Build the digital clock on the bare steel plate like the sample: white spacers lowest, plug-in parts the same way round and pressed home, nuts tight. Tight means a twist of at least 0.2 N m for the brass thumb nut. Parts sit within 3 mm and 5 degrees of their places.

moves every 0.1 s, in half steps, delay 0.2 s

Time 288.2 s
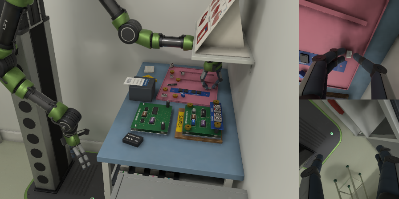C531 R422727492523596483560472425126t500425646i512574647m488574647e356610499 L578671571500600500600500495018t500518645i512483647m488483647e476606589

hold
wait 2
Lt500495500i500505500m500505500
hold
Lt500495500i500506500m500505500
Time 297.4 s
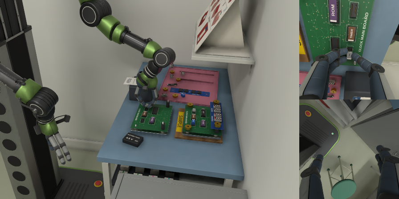C531 R415682453523596483560472425126t500425646i512574647m488574647e349565459 L497664515500600500401500517008t500514645i512488646m488488646e443574546

L497498494
hold
hold
hold
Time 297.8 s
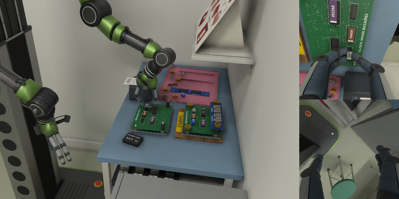C531 R415682453523596483560472425126t500425646i512574647m488574647e349565459 L497664514500600500401500517008t500514645i512488646m488488646e444573546

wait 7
L499502501500498500500
L499504501
L499508501
L499508501501498499500
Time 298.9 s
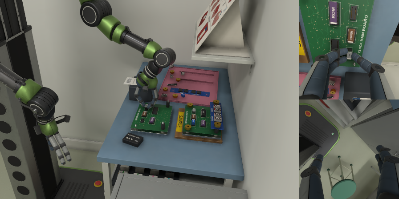C531 R415682453523596483560472425126t500425646i512574647m488574647e349565459 L497664514500600500401500517008t500514645i512488646m488488646e444573546

L497508500
L497506500
L500506500
L500506500
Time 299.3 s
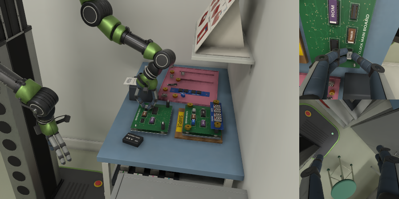C531 R415682453523596483560472425126t500425646i512574647m488574647e349565459 L497666514500600500401500516008t500514645i512488646m488488646e444573546

hold
hold
hold
L499500501499500501500t500496498i500503499m500503499
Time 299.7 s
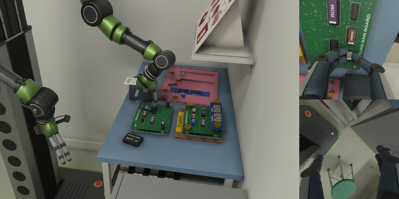C531 R415682453523596483560472425126t500425646i512574647m488574647e349565459 L497666514500600500401500515008t500514645i512489646m488488646e445573545

Lt500501500i500501500m500501500
L499498501t500502500i500499500m500498500
L499496501t500503500i500497500m500497500
L499492501t500503500i500496500m500496500
L499488501t500503500i500496500m500496500
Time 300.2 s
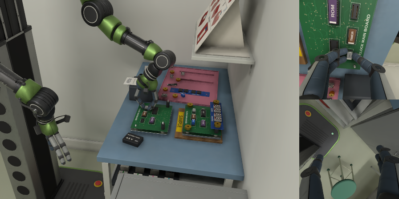C531 R415682453523596483560472425126t500425646i512574647m488574647e349565459 L497666514500600500401500515012t500516645i512487647m488486646e445573546

L500482500i500497500
L503478500i500498500
L510482499
L517490497i500499500
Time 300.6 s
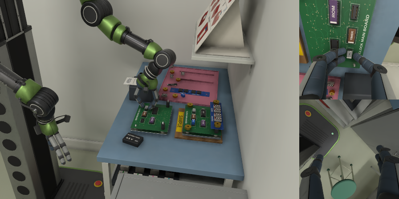C531 R415682453523596483560472425126t500425646i512574647m488574647e349565459 L497664514500600500401500515019t500519646i512483647m488483646e444573546

L523498497
L520502497
L513504499
L506504500
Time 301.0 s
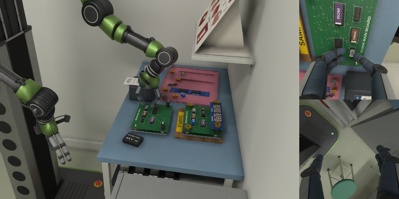C531 R415682453523596483560472425126t500425646i512574647m488574647e349565459 L500663514500600500401500515020t500519646i512482647m488482646e447572545

hold
L499500501
hold
hold
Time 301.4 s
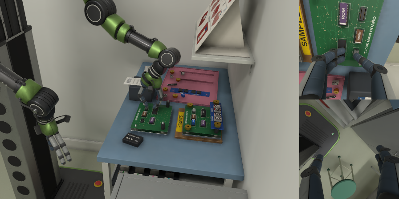C531 R415682453523596483560472425126t500425646i512574647m488574647e349565459 L502663513499600500401499515020t500519646i512482647m488482646e449571544

hold
L500504500
L499508501
L499512501
L497514500
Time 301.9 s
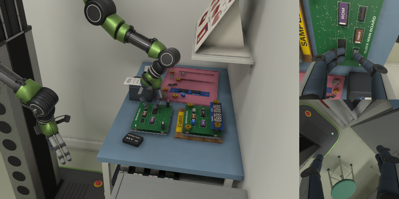C531 R415682453523596483560472425126t500425646i512574647m488574647e349565459 L502664513499600500401499515020t500519645i512482647m488482646e449571544

L499518501
L500520500
L500524500
L501526501
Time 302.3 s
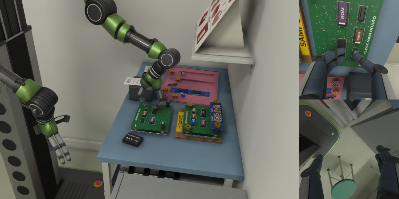C531 R415682453524596483560472425126t500425646i512574647m488574647e350565459 L501664513499600500401499516019t500518644i512482647m488482646e450571544

L501530501t500502502
L501532501t500502503
L501532501
Lt500502504
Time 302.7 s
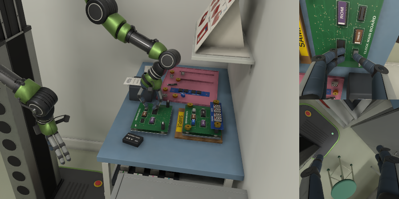C531 R415682453524596483560472425126t500425646i512574647m488574647e350565459 L501665513498600500401498516018t500518643i512482647m488482646e452570543

Lt500503504
Lt500503505
Lt500504505
hold
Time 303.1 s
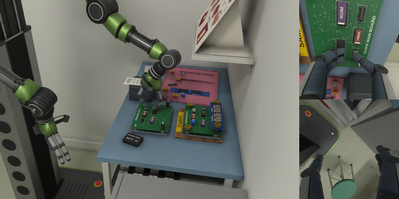C531 R414682453524596483560472425126t500425646i512574647m488574647e350565459 L501665513497600500401497516018t500518644i512482647m488482646e452570543

L504518504499494493500t500511504i500494500m500494500
L507488510499484493500t500512503
L518474530500460492500t500512503
L530474558501428493500t500510502
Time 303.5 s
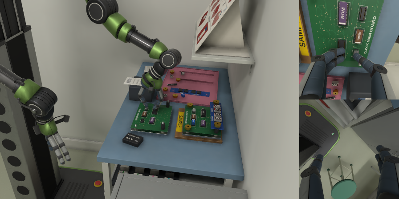C531 R415682453524596483560472425126t500425646i512574647m488574647e349566459 L502664514498600500401498511030t500525647i512478647m488478647e451570544

L541484584501402496500t500500499
L542496599501390499500t500496498
L544502603501386499500t500495497
L544504603501386499500
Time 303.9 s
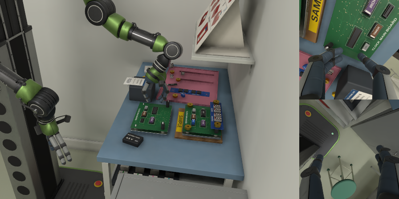C531 R415681453523596483560472425126t500425646i512574647m488574647e349565459 L508661525500600501406501465034t500528647i512476647m488477647e447573552

L546506603501386499500
L546506603503386500500
L546506603504384499500
L544504603503384497500
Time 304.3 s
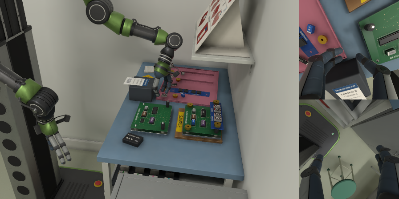C531 R415681453523596483560472425126t500425646i512574647m488574647e349565459 L516662543499600502449501414031t500525645i512476647m488476647e446574559

L544504603503384497500
L544504603503386497500
L545506602501386499500
L545506602503386497500
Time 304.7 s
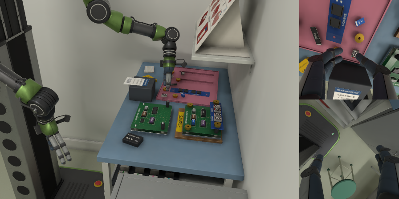C531 R415681453523596483560472425126t500425646i512574647m488574647e349565459 L524663561498600502514503401031t500525645i512476647m488476647e443575565

L546506603503386497500
L546504603503386497500
L544504598503390497500
L539504591503400497500
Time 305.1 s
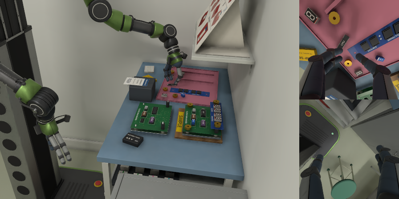C531 R415681453523596483560472425126t500425646i512574647m488574647e349565459 L533664580497600501579503438031t500525645i512476647m488476647e444574568

L534502576503416497500
L527502558501436499500
L517500537501458499500
L510498518501478499500
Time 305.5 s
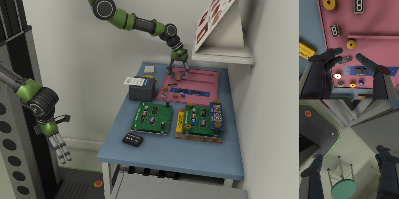C531 R415681453523596483560472425126t500425646i512574647m488574647e349565459 L539665593497600500598503482031t500525645i512476647m488476647e448573571

hold
hold
hold
hold
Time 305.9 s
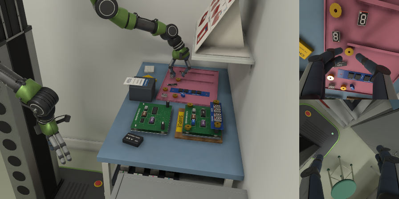C531 R415681453523596483560472425126t500425646i512574647m488574647e349565459 L539665595498600500599502488031t500525645i512476647m488476647e449572572

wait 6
L496498499
hold
hold
hold
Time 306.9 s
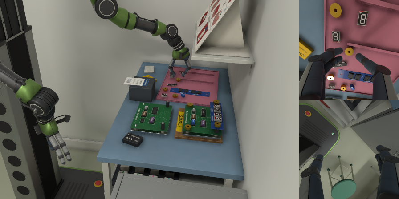C531 R415681453523596483560472425126t500425646i512574647m488574647e349565459 L539665594498600500599502488031t500525645i512476647m488476647e449572572

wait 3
L499508499
L499518499500500497500
L501528499
L500532500500500494500
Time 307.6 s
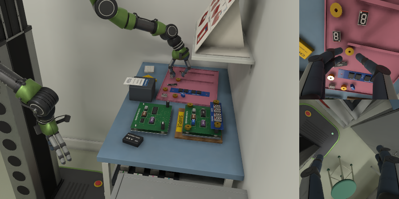C531 R415681453523596483560472425126t500425646i512574647m488574647e349565459 L539666594498600500599502488031t500525645i512476647m488476647e449572572

L500526500
L497520500
L499510499500500500500
hold
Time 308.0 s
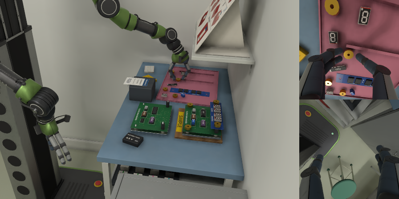C531 R415681453523596483560472425126t500425646i512574647m488574647e349565459 L539671594500600500599500488031t500525645i512476647m488476647e452571573

hold
hold
Lt500497500i500504500m500504500
Lt500496500i500505500m500505500
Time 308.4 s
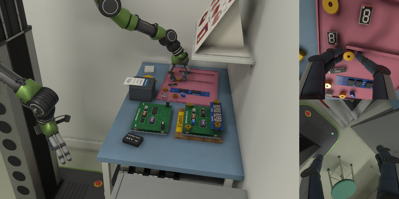C531 R415681453523596483560472425126t500425646i512574647m488574647e349565459 L540672594500600500599500488031t500525645i512476647m488477647e453570573

Lt500496500i500505500m500505500
Lt500496500i500505500m500505500
Lt500496500i500505500m500505500
Lt500496500i500505500m500505500
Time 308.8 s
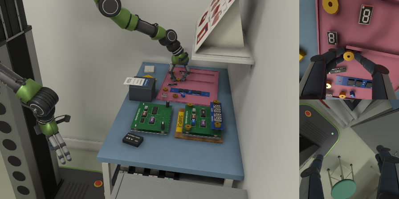C531 R415681453523596483560472425126t500425646i512574647m488574647e349565459 L540672594500600500599500488022t500521645i512482647m488482647e453570573

Lt500499500i500501500m500501500
Lt500496499i500503499m500503499
Lt500492497i500506498m500506498
Lt500489496i500508497m500508497
hold
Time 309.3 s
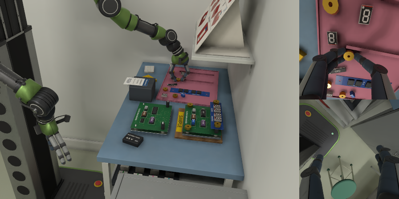C531 R415682453523596483560472425126t500425646i512574647m488574647e349565459 L540672594500600500599500488019t500519646i512483647m488484647e453570573

Li500509497m500509497
hold
Lm500508497
hold
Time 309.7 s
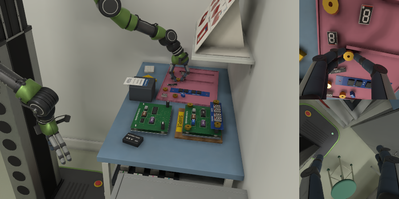C531 R415681453523596483560472425126t500425646i512574647m488574647e349565459 L540672594500600500599500488017t500518645i512484647m488485646e453570573

hold
hold
hold
hold
hold
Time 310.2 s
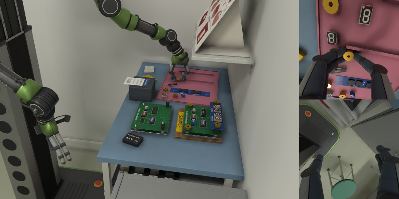C531 R415681453523596483560472425126t500425646i512574647m488574647e349565459 L540672594500600500599500488017t500518645i512484647m488485646e453570573

L494476492500502500500
L489454475500506500500
L475442435500514500500
L458448395500522500500
L445460366500530500500
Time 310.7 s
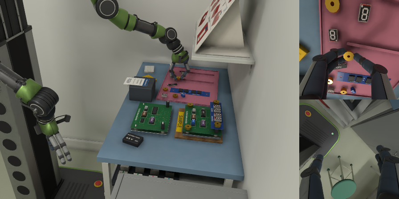C531 R415681453523596483560472425126t500425646i512574647m488574647e349565459 L538666590500600500599500484017t500518645i512484647m488485646e446573570

L441470353500532500500
L442476349499534499500
L444482350497534500500
L444484350497534500500
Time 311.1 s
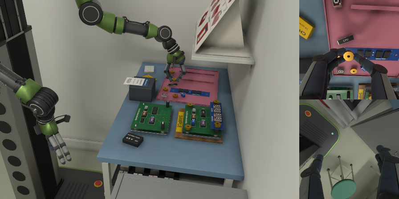C531 R415682453523596483560472425126t500425646i512574647m488574647e349565459 L529660567500600501594500467017t500518645i512484647m488485646e431578562

L441484350499534501500
L437488351499534501500
L432490353499534501500
L425498357497534500500
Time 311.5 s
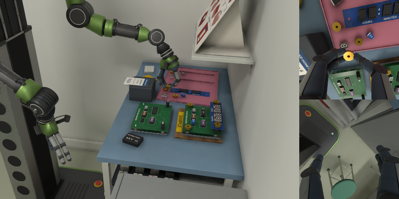C531 R415682453523596483560472425126t500425646i512574647m488574647e349565459 L519658538500600501585501447017t500518645i512484647m488485646e422579559

L420504360497536500500
L415510361497536500500
L414512363497536500500
L414514363497536500500
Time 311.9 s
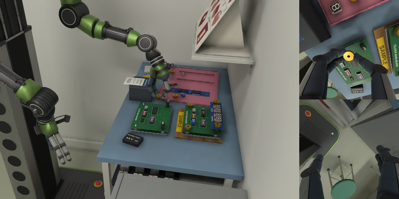C531 R415682453523596483560472425126t500425646i512574647m488574647e349565459 L507658517500600501574500432017t500518645i512484647m488485646e417579560

L414516365499534501500
L421518375499532501500
L430516390499528501500
L445514411497524500500
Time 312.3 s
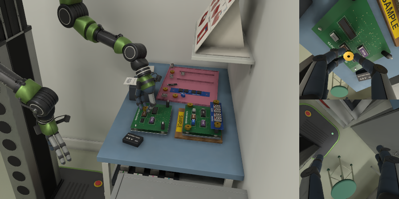C531 R415682453523596483560472425126t500425646i512574647m488574647e349565459 L493661495500600501559501419017t500518645i512484647m488485646e417579559

L459512433497518500500
L476508462
L489502483
hold
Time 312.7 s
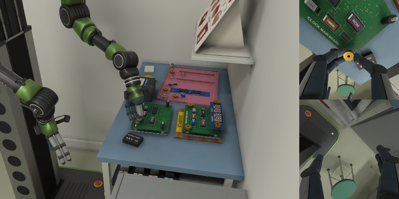C531 R415682453523596483560472425126t500425646i512574647m488574647e349565459 L485663482500600500548500413017t500518645i512484647m488485646e419579556

hold
hold
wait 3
L501500501
hold
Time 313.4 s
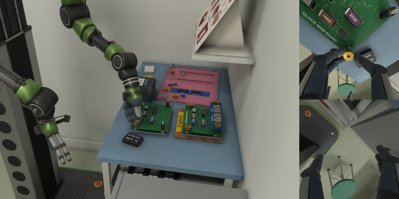C531 R415682453523596483560472425126t500425646i512574647m488574647e349565459 L485663481500600500548500413017t500518645i512484647m488485646e419579556

L501500501
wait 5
L507502504504500501500
L513506507508500503500
L513508507508500503500
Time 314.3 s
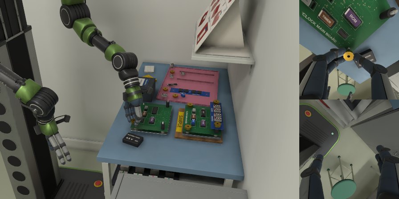C531 R415682453523596483560472425126t500425646i512574647m488574647e349565459 L485663482500600501548501413017t500518645i512484647m488485646e420579555

L507508504
L503510503
L500510503
L499510501
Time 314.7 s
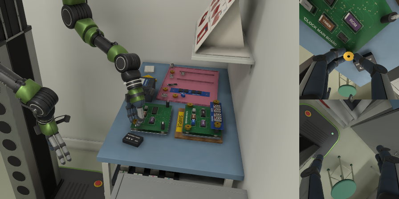C531 R415682453523596483560472425126t500425646i512574647m488574647e349565459 L487665483499600504548504413017t500518645i512484647m488485646e422579553

L499508501
hold
hold
hold
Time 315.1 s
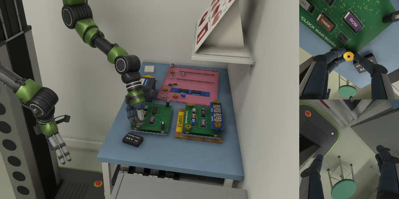C531 R415682453523596483560472425126t500425646i512574647m488574647e349565459 L487666483499600504548504413017t500518645i512484647m488485646e422579553

L499502501500524500500
L499502501501550499500
L499500501500584500500
L499500501500608500500
L499500501499626501500
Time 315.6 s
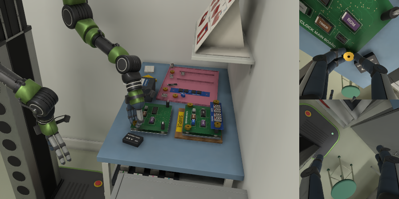C531 R415682453523596483560472425126t500425646i512574647m488574647e349565459 L487666483500600505527505404016t500518645i512484647m488486646e423578552

L499500501499636501500
L499500501499642501500
L499500501499644501500
L499500501499644501500
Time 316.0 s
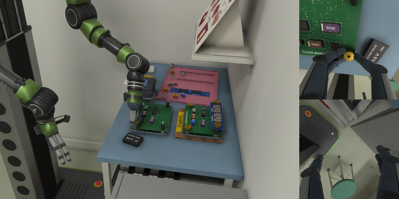C531 R415682453524596483560472425126t500425646i512574647m488574647e349565459 L487666483503600504464505407016t500518645i512484647m488486646e431577547

L499500501501644501500
L499500501501644501500
L500500503501644501500
L500500503501644501500
